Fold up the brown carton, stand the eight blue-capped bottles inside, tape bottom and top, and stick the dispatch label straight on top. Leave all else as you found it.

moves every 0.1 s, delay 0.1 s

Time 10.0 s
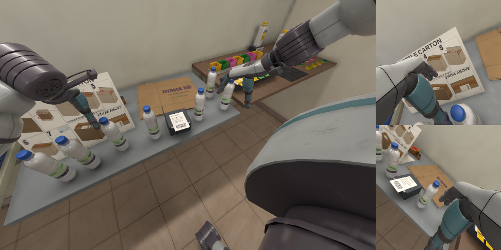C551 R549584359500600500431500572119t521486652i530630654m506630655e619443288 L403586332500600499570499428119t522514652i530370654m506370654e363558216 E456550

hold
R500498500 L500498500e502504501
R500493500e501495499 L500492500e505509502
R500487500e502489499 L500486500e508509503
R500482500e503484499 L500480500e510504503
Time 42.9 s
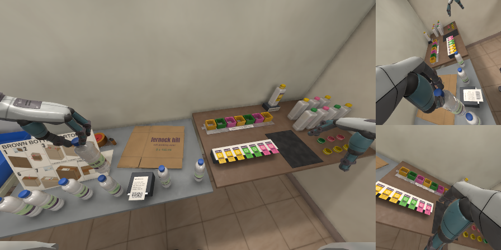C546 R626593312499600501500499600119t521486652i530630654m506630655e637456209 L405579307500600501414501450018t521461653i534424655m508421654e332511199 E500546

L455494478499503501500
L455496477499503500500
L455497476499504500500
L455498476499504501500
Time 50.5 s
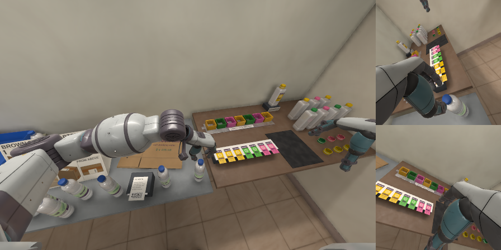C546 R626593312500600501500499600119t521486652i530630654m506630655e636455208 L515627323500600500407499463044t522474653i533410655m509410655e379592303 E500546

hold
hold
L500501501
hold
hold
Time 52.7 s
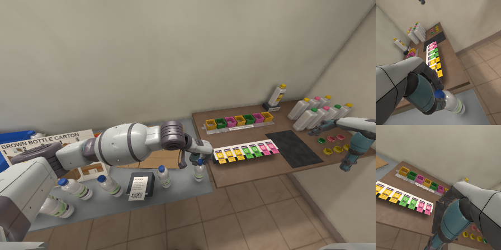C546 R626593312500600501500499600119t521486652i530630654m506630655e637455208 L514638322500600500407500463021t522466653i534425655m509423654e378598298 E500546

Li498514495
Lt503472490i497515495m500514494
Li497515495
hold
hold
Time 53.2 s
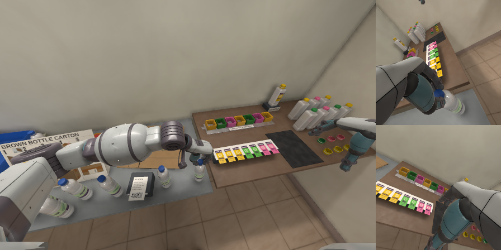C546 R626593312500600501500499600119t521486652i530630654m506630655e637455208 L514639322500600500407500463018t522463653i534425655m509423654e378598298 E500546

hold
L500497500
L499495500e499494503
L498490499
L495488497500501500500
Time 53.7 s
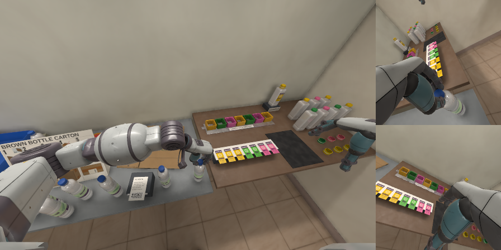C546 R626593312500600501500499600119t521486652i530630654m506630655e637455208 L514638322500600499407500463018t522463653i534425655m510423654e377597298 E500546

L488492492499502501500
L479495487498502502500
L470502482497503503500
L464509478497504503500
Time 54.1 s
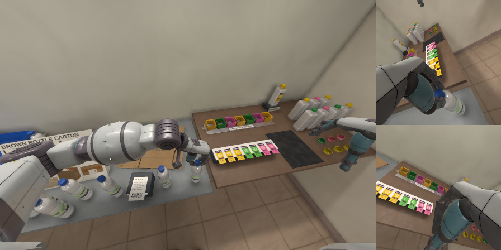C547 R626593312499600501500499600119t521486652i530630654m506630655e636455208 L509635319498600498406498465018t522463653i534425655m510423654e373593296 E500546

L461513476496505503500
L460513476496505503500
L460513477496504503500
L458518477495503504500i497513495m499513495e468482468
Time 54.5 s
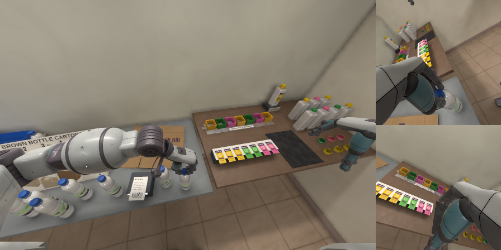C546 R626593312500600501500499600119t521486652i530630654m506630655e637455208 L493639309495600495404494472019t523464653i534427654m509423653e359588285 E500546

L456519477495503503500
L455519479495503503500
L455517478494503503500
L455513479494503504500t502462488m499511498
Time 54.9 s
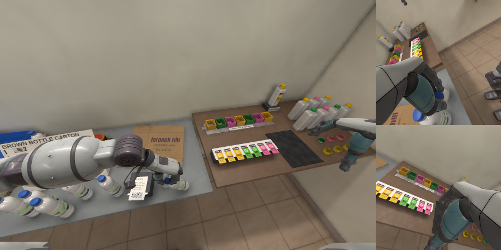C546 R626593312499600500500500600119t521486652i530630654m506630655e637456209 L475643299494599492403492477023t523472654i532432652m509425651e344579268 E500546

L456509481495503502500t501472490m499512495
L456503483495502500500t501482493m499515493
L454501484496501500500
L453500485497501499500
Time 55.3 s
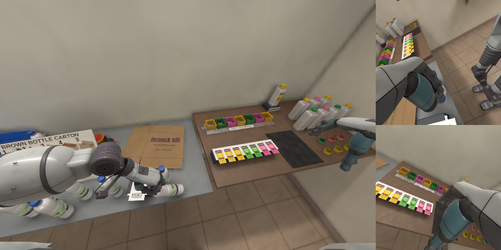C547 R626593312499600501500499600119t521486652i530630654m506630655e637455208 L456647290492599485402489481002t524451649i532436651m508421656e334567250 E500546

L453500486498500498500
L453498486499499498500
L453495486500498498500t501486494
L453493487500498498500
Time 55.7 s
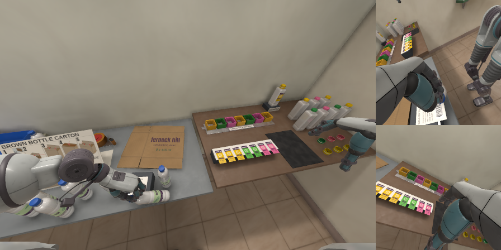C546 R626593312500600501500499600119t521486652i530630654m506630655e637455208 L436647283495598483402492481001t523450649i531436651m508420656e328550230 E500546

L452491490501497499500t502487495
L452490494502496499500e502462459
L452488500504495499500t503485495i500505499m499521491e505468460
L453488503504495499500t503487495i499509498m500507498
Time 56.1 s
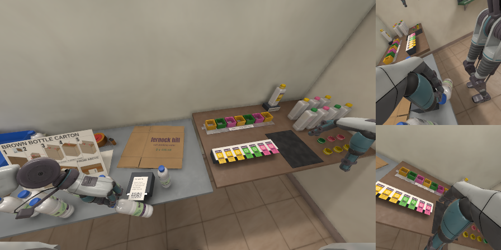C546 R626593312499600501500499600119t521486652i530630654m506630655e637455208 L416643279499599485403496477000t521446648i532435651m508433650e327532212 E500546

L454486506505495500500t500512505i502493503m501493505
L464488506505496500500t500508505i501496502m501495504
L483494504t500505504i501500502m500500503
Lt500498502
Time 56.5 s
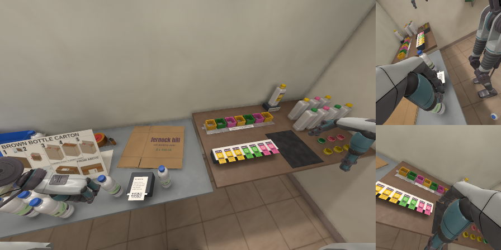C546 R626593312500600501500499600119t521486652i530630654m506630655e637455208 L398638281501600493405499470002t521453652i533431654m509431654e330521198 E500546

Lt500495500i500505500m500504500
Lt501494498i499504499m500503499
Lt502483494i498509497m499508496
Lt503475490i497513495m499512494
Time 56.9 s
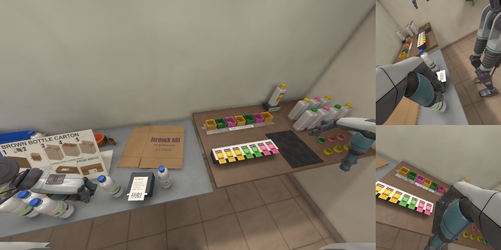C547 R626593312500600501500499600119t521486652i530630654m506630655e637455208 L397637282501600493405499470000t521450653i533435655m509435654e330521197 E500546

Lt502483494i498509497m499508497
L500500500t501492497i499505498m500503499
Lt500500499i500501499m499500500
Lt499500500i501500500
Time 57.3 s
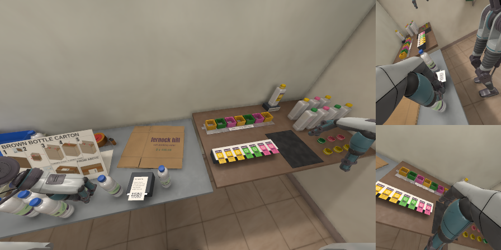C546 R626593312500600501500499600119t521486652i530630654m506630655e637455209 L397637282501600493405499470000t522447652i533437655m509437654e330521197 E500546

Lt500499500
Li500501500
hold
hold
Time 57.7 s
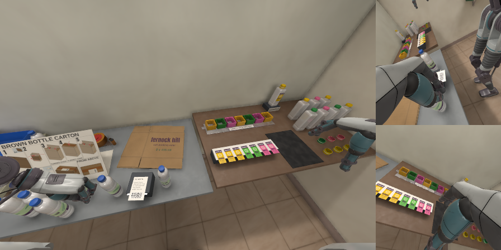C546 R626593312500600501500499600119t521486652i530630654m506630655e637455208 L397637282501600493405499470000t522449653i534436655m508437654e330521197 E500546

hold
hold
Lt499498499i499502499
hold
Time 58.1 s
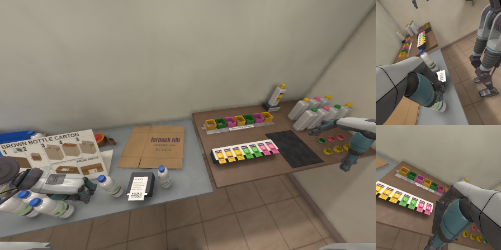C546 R626593312500600501500499600119t521486652i530630654m506630655e637455208 L397637282501600493405499470000t522449653i534436655m508437654e330521197 E500546

hold
hold
hold
Lm501501500
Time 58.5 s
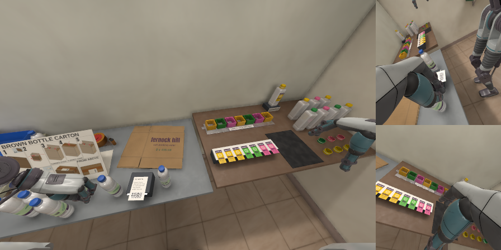C546 R626593312500600501500499600119t521486652i530630654m506630655e637455208 L397637282501600493405499470000t521449652i534436654m508437654e330521197 E500546

hold
hold
hold
hold
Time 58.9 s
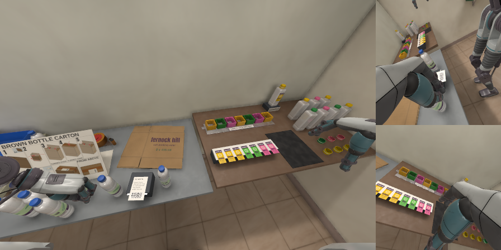C546 R626593312500600501500499600119t521486652i530630654m506630655e637455208 L397637282501600493405499470000t521449653i534436654m509437654e330521197 E500546

hold
hold
hold
Lm499500500
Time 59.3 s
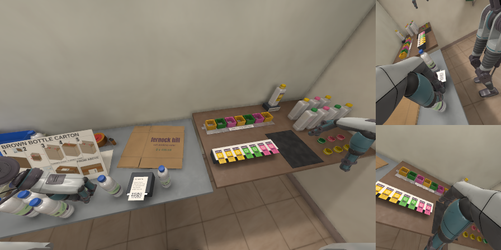C546 R626593312500600501500499600119t521486652i530630654m506630655e637455208 L397637282501600493405499470000t521449653i534436654m509437654e330521197 E500546

hold
hold
hold
hold
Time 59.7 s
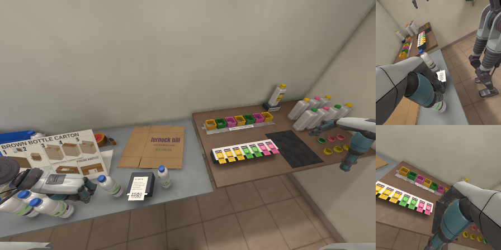C546 R626593312500600501500499600119t521486652i530630654m506630655e637455208 L397637282501600493405499470000t521449652i534436654m508436654e330521197 E500546

B497502501
B491506503
B483512505
B475518507
Lm501501500 B468523509
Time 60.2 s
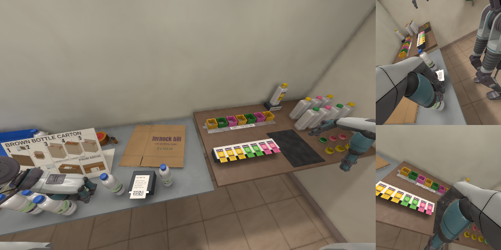C547 R626593312499600500500500600119t521486652i530630654m506630655e635455207 L396637281501600493405498470000t521449652i534436654m508436654e329521196 E500546

B461527511
B456530513
Lm500501499 B452532514
B450534514
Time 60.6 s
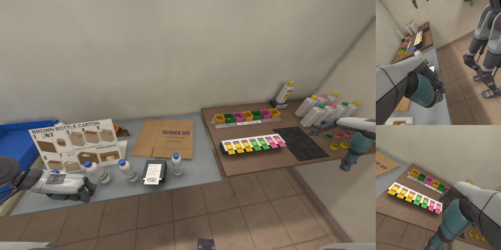C547 R626593312500600500500500600119t521486652i530630654m506630655e637455208 L397637282501600493405499470000t521449653i534436654m509436655e330521197 E500546

B449535515
B449536515
B450535515
B452533514
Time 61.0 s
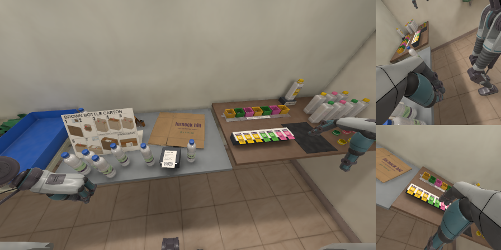C546 R626593312500600500500500600119t521486652i530630654m506630655e637455209 L397637282501600493405499470000t521449653i534436654m509437654e330521197 E500546

B456529513
B462526511
B469522509
B475517507
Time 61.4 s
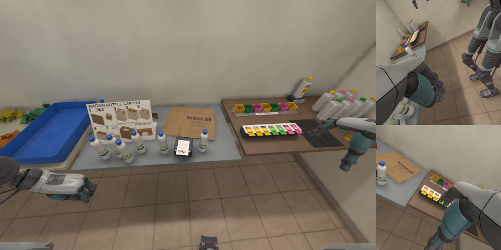C546 R627592312500600501500499600119t521486652i530630654m506630655e637455209 L397638282501600494405499470000t521449653i534436654m509437654e331521198 E500546

Lm499500500 B483512505
B491507503
hold
hold
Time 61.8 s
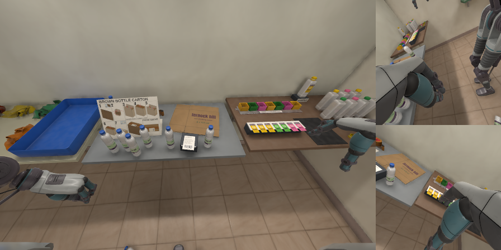C546 R627592312500600501500499600119t521486652i530630654m506630655e637455209 L397638282501600494405499470000t521449652i534436654m508436654e331521198 E500546

hold
hold
Lm500501500
hold
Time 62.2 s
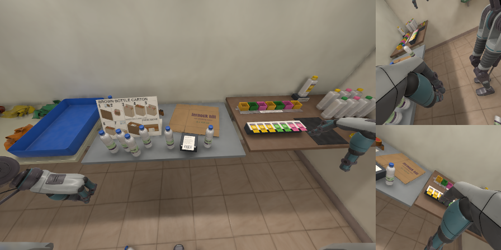C547 R626593312499600500500500600119t521486652i530630654m506630655e636455208 L397637281501600493405499470000t521449652i534436654m508436654e330521197 E500546

hold
Lm501501499
hold
hold
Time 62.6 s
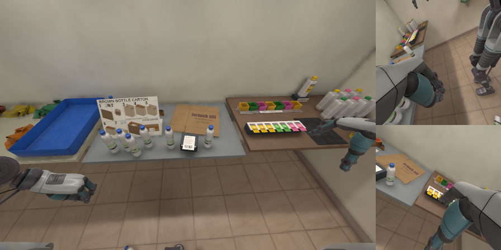C546 R626593312500600501500499600119t521486652i530630654m506630655e637455209 L397637282501600493405499470000t521449652i534436654m509437654e330521198 E500546

E506502
E526509
E557519
E591529
